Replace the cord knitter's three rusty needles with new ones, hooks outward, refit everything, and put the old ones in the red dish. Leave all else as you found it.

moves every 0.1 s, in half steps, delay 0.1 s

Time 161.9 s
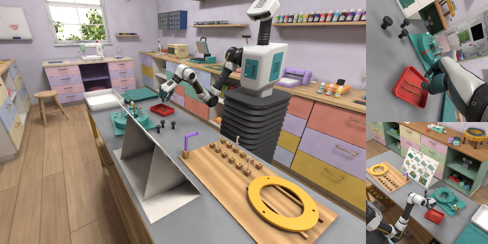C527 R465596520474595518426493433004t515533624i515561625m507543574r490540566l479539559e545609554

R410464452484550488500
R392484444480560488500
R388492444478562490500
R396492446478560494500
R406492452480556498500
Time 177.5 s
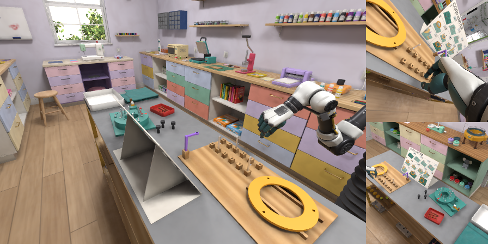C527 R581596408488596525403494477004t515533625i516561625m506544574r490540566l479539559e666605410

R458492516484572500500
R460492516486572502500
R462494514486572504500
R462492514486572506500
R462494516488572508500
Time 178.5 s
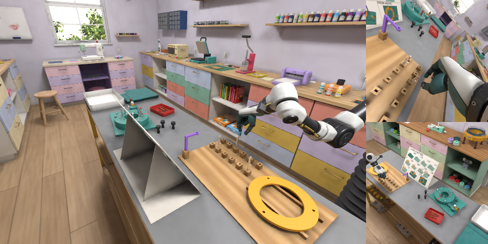C527 R562594416497600506442493581004t515533625i515561625m506544574r490540566l479539559e647586401

hold
hold
hold
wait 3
R502498496
hold
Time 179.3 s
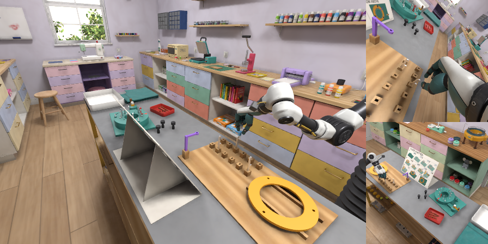C527 R561595416497600506447493584004t515533625i516561625m506544574r490540566l479539559e647585401

hold
hold
R494510496
R486524494500498500500
R488530494
R496526498
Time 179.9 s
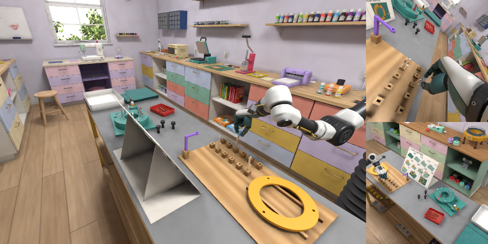C527 R559598415497600506446493584004t515533625i516561625m506544574r490540566l479539559e647585401

R502514498
hold
hold
R502496500t500506500i501496500
hold
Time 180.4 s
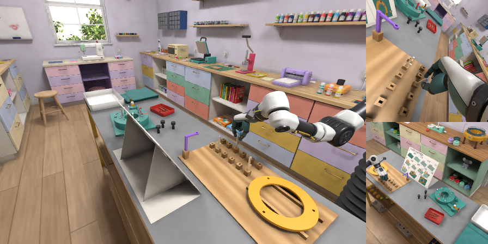C527 R559602415497600506446493584001t515535625i516559625m506544574r490540566l479539559e648586401

Rt500506500i500495500
Rt500505500i500495500
Rt500505500
Rt500503499i500498499
Rt501507498i501494498m500500499r500500499l500501499
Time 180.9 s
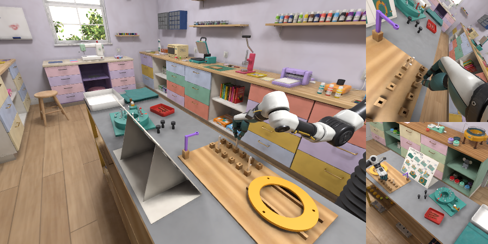C527 R559602415497600506446493584000t515540625i516556626m506544574r490540566l479539559e648586401

Rm501500497r500500497l500500498
Ri501493498l501500497
Rm500500497r500500497l501500497
Rm500500497r500500497
Rt500507498m500500497l500501498
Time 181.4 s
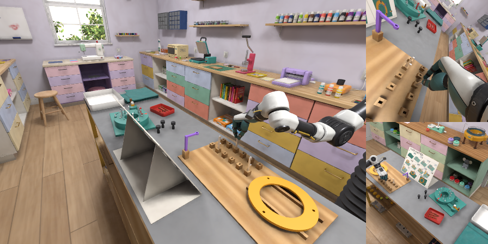C527 R559602415497600506446493584000t515540625i516555626m506544570r490540562l479539556e648586401

hold
R502492498m500500497r500501498l500501499
R502474498
R502452498
R504430498
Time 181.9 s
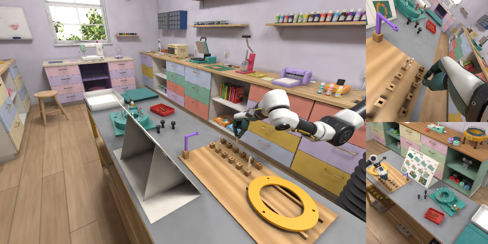C527 R559597415497600506446493584000t515540625i516555626m507544566r490541559l479540554e646584400

R504416500
R502406500
R502404498
R504418498
R504438498
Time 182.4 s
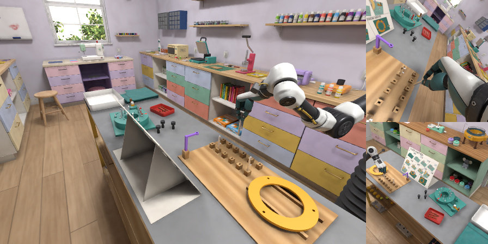C527 R559575415496600506446493584000t515540625i516555626m507544566r490541559l479540554e640573398

R502464500
hold
hold
R504496498t502507498i501494498r500501499l500500499
hold
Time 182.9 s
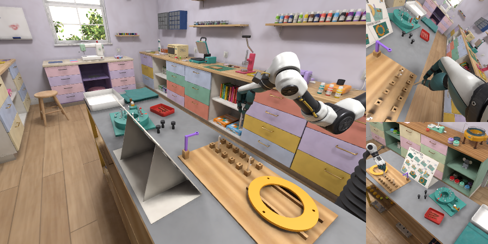C527 R559571415497600506446493584000t515540625i516555626m507544566r490541559l479540554e639570398

B500498501
B499495503
B498492505
B498489506
B498486508
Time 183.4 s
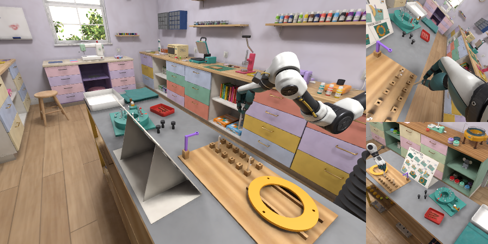C527 R558571416497600506445493583000t515540625i516555626m507544566r490542559l478540553e638570400

B497482510
B496478512
B496475514
B495473516
B495470518
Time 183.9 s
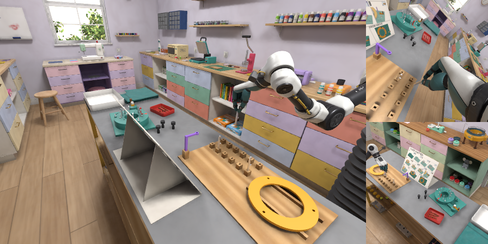C527 R554571419496600505441493581000t515540625i516555626m506544566r490542559l478540553e635570407

B494467519
B494464520
B494461522
B494459524
B493457525
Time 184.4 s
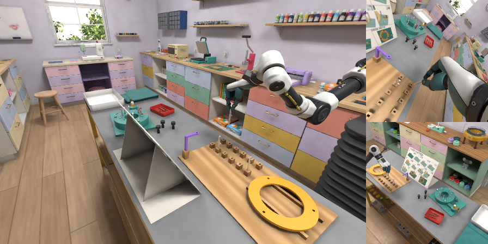C527 R547571425496600505434493575000t515540625i516555626m507544566r490542559l478540553e629570419

B492454526
B492452528
B492451529
B492448530
B492446530
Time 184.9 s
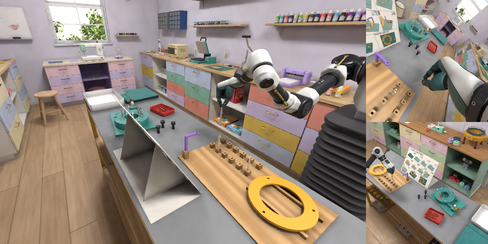C527 R539571430495600505427493569000t515540625i516555626m507544566r490542559l478540553e620570433

B492446531
B491444532
B491443532
B491443533
B491441534
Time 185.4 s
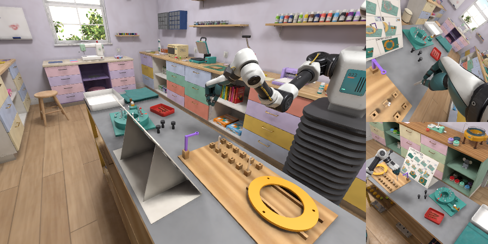C527 R528571436495600504420493559000t515540625i516555626m506544566r490542559l478540553e608570449

B491442533
B491441534
B491441534
B491441534
B491441534
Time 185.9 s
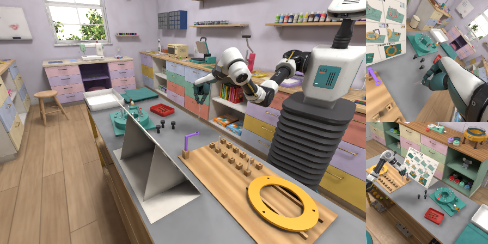C527 R514571441494600504412493548000t515540625i516555626m507544566r490542559l478540553e594570463

B491441534
B491443533
B491444532
B491444532
B492446531
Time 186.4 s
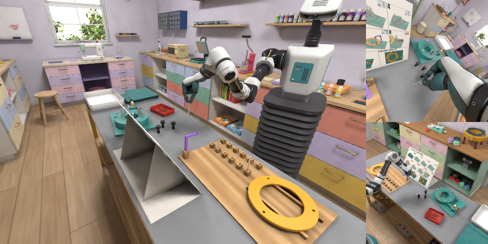C527 R503571443494600503408493538000t515540625i516555626m507544566r490542559l478540553e578570476

B492447530
B492449529
B492451528
B492452528
B493455526
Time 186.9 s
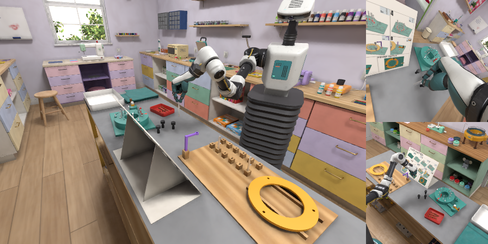C527 R491571445494600502404493528000t515540625i516555626m506544566r490542559l478540553e563570485

B493456525
B493460523
B493462522
B494465520
B495467519
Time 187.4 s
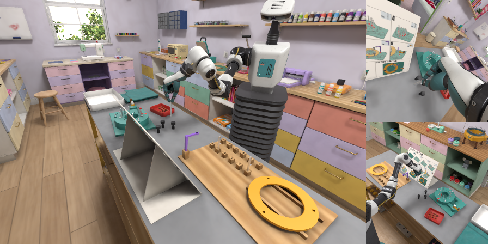C527 R482571445493600501402493519000t515540625i516555626m507544566r490542559l478540553e550570491

B495470518
B495473516
B496476513
B497479511
B497482510
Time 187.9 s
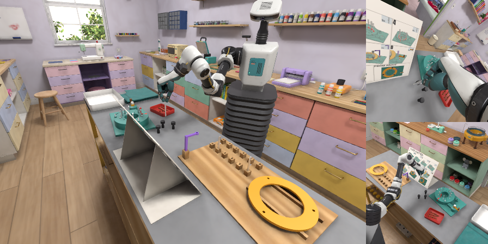C527 R476571445493600501401493513000t515540625i516555626m507544566r490542559l478540553e541570494

B497486509
B498490506
B499493504
B499496502
hold
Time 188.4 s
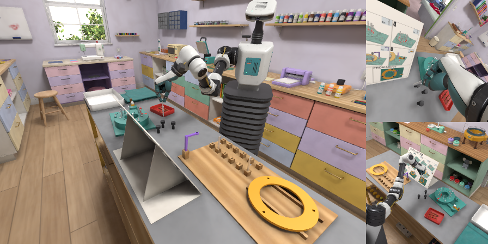C527 R474571444493600501401493512000t515540625i516555626m506544566r490542559l478540553e538570496

R502496502
hold
hold
R486498518
R468500536
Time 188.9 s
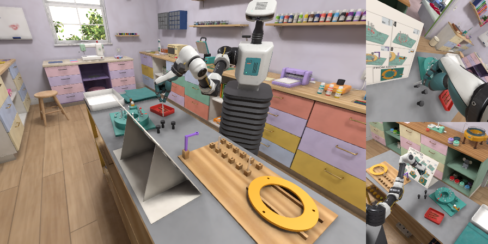C527 R473571445493600501401493512000t515540625i516555626m507544566r490542559l478540553e537571496

R446502560500502500500
R430502576
R420502586500502502500
R420504586500502502500
R420504588502504500500
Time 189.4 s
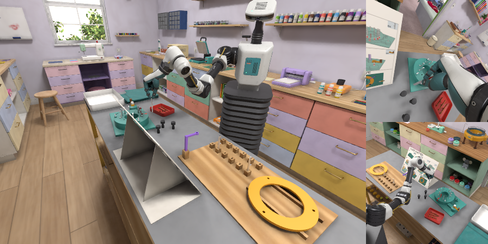C527 R452573467493600501401493513000t515540625i516555626m507544566r490542559l478540553e522576509

R418502588
R418502588500502502500
R418506588500502502500
R422508584
R432512574500502500500
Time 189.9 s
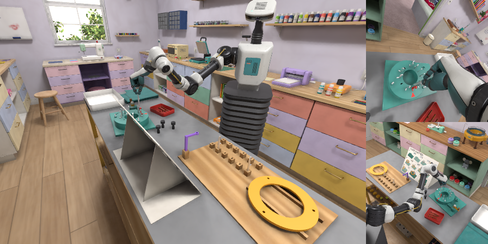C527 R432575487493600502401493515000t515540625i516555626m507544566r490542559l478540553e505576530

R450524556500502502500
R472536534500502502500
R488540516
R496536506
R502520502
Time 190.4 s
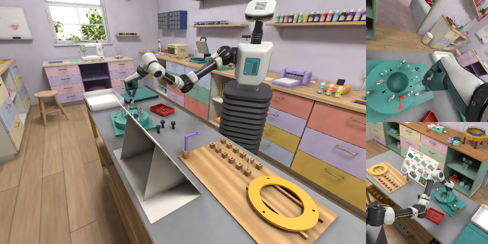C527 R424586496493600502402493516000t515540625i516555626m507544566r490542559l478540553e502578541

hold
hold
R502496502
hold
hold
hold
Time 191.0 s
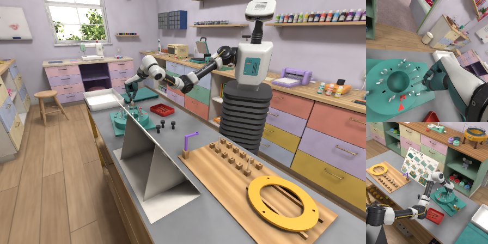C527 R424586496493600502402492516000t515540625i516555626m506544566r490542559l478540553e502579542

R504498500500502498500
R506500498502504498500
R506506498
R504512498
R502512502
R502508502
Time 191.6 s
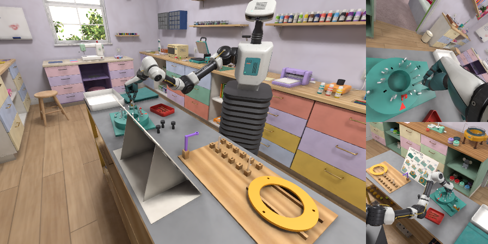C527 R424589495494600503402493518000t515540625i516555626m507544566r490542559l478540553e503580540

R502506502500500500500
R504506502
R504504502
hold
hold
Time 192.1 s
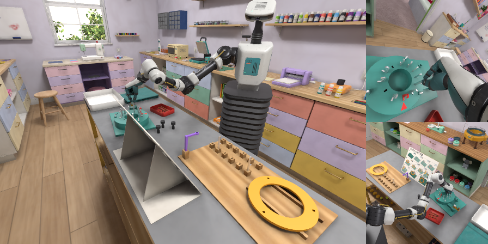C527 R424591496494600503402493518000t515540625i516555626m506544566r490542559l478540553e503580541

hold
hold
hold
R502494502
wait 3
R504508500
R504522500
R502530502
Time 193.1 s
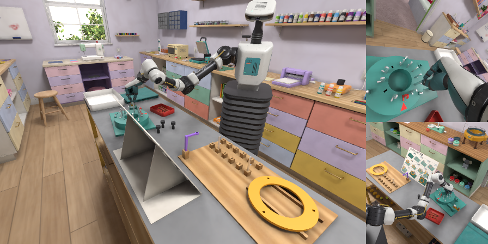C527 R424593496494600503402494518000t515540625i516555626m507544566r490542559l478540553e503581542

R502530502
R502522502
R504512502
R504504502
R502500500
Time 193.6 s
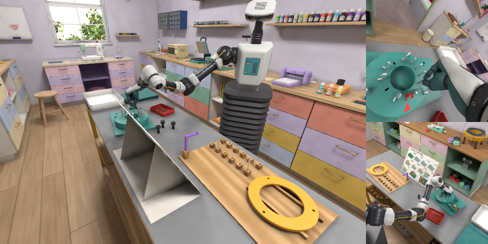C527 R424599496494600503402493518000t515540625i516555626m507544566r490542559l478540553e504584543

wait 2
Rt501505498i501496499
Rt500502499i500499499
Rt500499500i500501500
Rt500497500i499503500
Rt500495500i499505500
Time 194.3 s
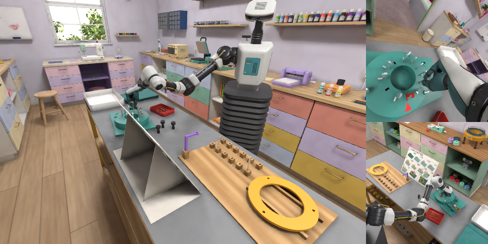C527 R424600496494600503402493518000t515539625i516556626m506544566r490542559l478540553e504584543

Rt500493500i499506500m500499503r500500502l500499502
Rt500495500i500503500m500500505l501498503
Rt500498500m500500505l501498503
Rm500500505r500500502l501499503
Rm500500502
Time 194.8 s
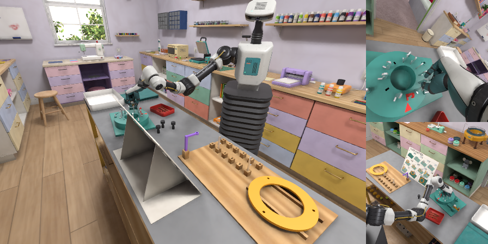C527 R424600496494600503402493518004t515533625i516561626m507543571r490542561l479538556e504584543

Rm500500502r500500502
Rr499500502l500500501
hold
R504492502r500500502l500500501
R504474502l500501501
R508452498500496500500r500499501
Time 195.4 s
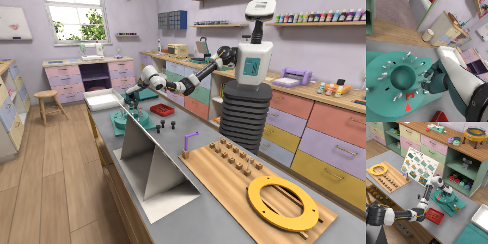C527 R424596496494600503402493518004t515533625i516561626m507543574r490542565l479539559e504583543

R528444482500484500500r500499501
R554450464500470500500
R580470446500456500500r500499501
R598486434500446500500
R604498432500442500500
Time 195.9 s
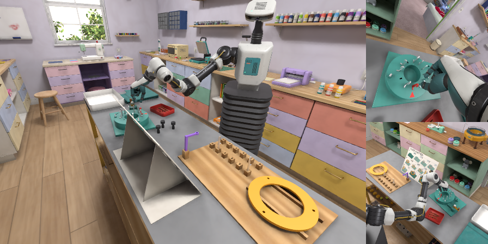C527 R439589485493600501401493488004t515533625i516561626m507543574r490540566l479539559e507586542

R604498430498440498500
R602498428498440498500
R602496428500440498500
R604498428500440500500
R602496430498440500500
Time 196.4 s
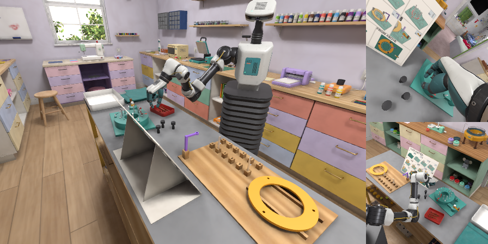C527 R466589466493600498422493438004t515533625i516561626m507543574r490540566l479539559e517594535

R604496428498440498500
R602496428498440498500
R602496428498440498500
R602496430500440498500
R602496430500442500500
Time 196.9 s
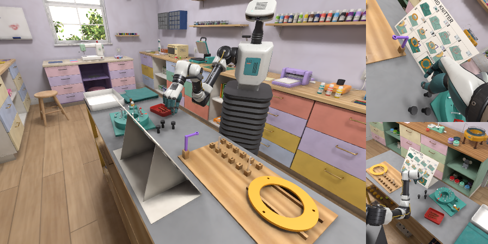C527 R493589446497600494466494406004t515533625i516561626m507543574r490540566l479539559e531596521

R602496430498442500500
R604496428498440498500
R600496430500440498500
R602496428500440498500
R602498430498442500500
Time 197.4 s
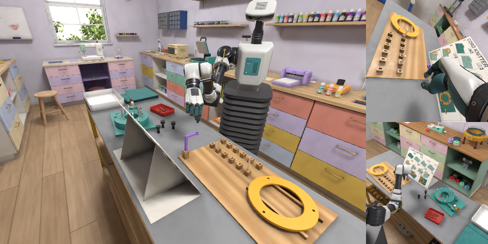C527 R520589427501600494520494402004t515533625i516561626m507543574r490540566l479539559e545590506

R594500436498448500500
R582506444500454498500
R552518464500470498500
R524528486498486500500
R508522498
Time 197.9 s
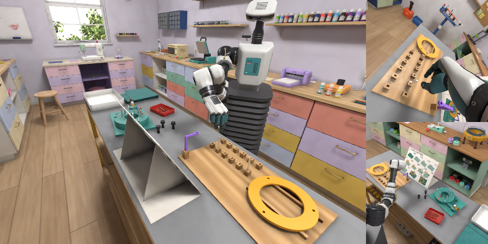C527 R537594414503600494552493415004t515533625i516561626m507543574r490540566l479539559e553583498

hold
hold
R502496500500500500500
hold
R502496502
hold
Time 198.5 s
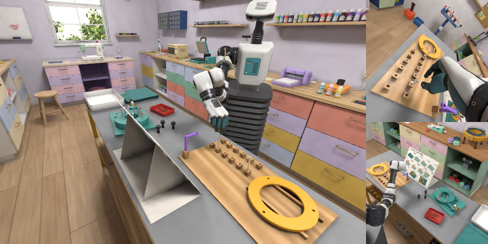C527 R537594414504600494552493415004t515533625i516561626m507543574r490540566l479539559e553583498

hold
R508512504500498500500
R510528506500496500500
R510532506500496500500
R506526504
R504514502
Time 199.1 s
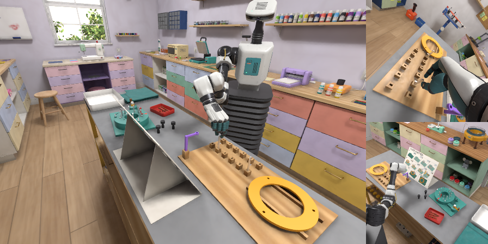C527 R538601415504600494554493416004t515533625i516561626m507543574r490540566l479539559e554586500

R502504502
R502498502
Rt500507500i500495500
hold
Rt500507500i500494500
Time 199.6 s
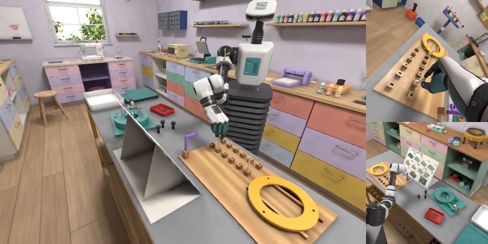C527 R538602415504600494554493416000t515537625i516557626m507543574r490540566l479539559e554587501

Rt500506499i501494500
Rt500503499i501496500
Rt501507498i501494498r500500499
Rt501507498i501493497m500500497r500500497l500500498
Rt501509497i501495497l501500497
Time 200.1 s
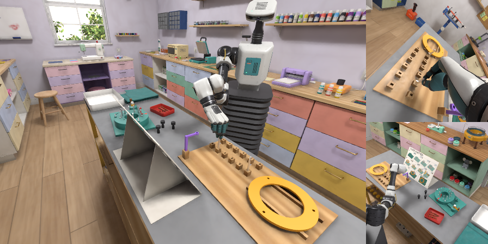C527 R538602415504600494554493416000t515539625i516553626m507543573r490540565l479539559e554587501

Rt501509497i501497498m500500497r500500497
Rm500500497r500500497l501501498
hold
R502486502t501505499i501493498m500500497r500501498l500501498
R502470502
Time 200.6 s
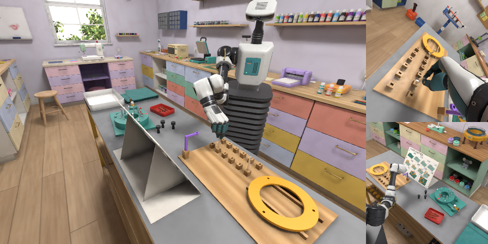C527 R538601415504600494554493416000t515541624i517556626m507544568r490540561l479540555e554587500

R502458500
R504456500t501506498m500501499r500501498l500500499
R504466502
R502482502
hold
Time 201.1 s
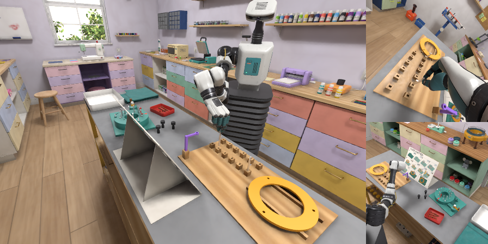C527 R538593415504600494554493416000t515541625i517556626m507544567r490542559l478540554e554583498

hold
hold
hold
R504472502
R502444502
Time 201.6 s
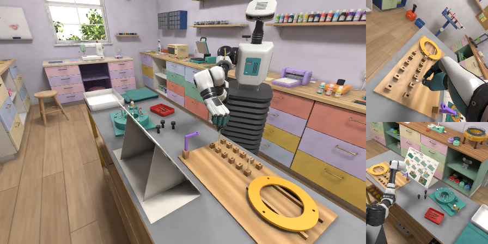C527 R538590415504600494554493416000t515541625i517556626m507544567r490542559l479540554e553583498

R492424506500504500500
R476422516500510500500
R444440536500520500500
R412466554500532502500
R394486564500538502500
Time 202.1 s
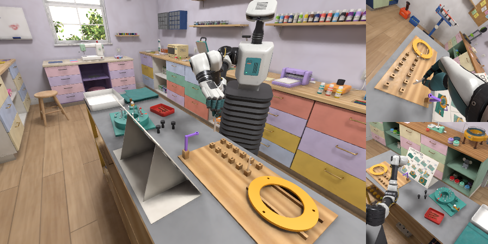C527 R523576424502600493538493408000t515541625i517556626m507544567r490542559l479540554e545579498

R390494568502540500500
R390496568502540500500
R390496566500540500500
R390496566500542502500
R388496566500542502500
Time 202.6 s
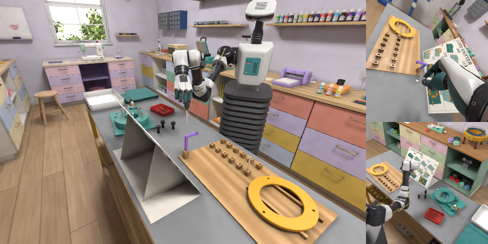C527 R496576440500600493505493400000t515541625i517556626m507544567r490542559l479540554e524584514

R388496568502540502500
R390498568502540500500
R390498566500540500500t502505498
R388498566500542502500
R390494564500540502500
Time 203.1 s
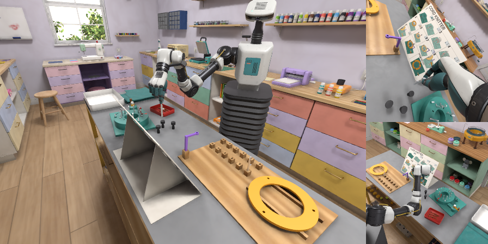C527 R462576459497600495465494407000t516541624i517556626m507544567r490542559l479540554e506581534

R390496566502540502500
R392498566502540502500
R400504562500538502500
R424518548500530502500
R452534530500520502500
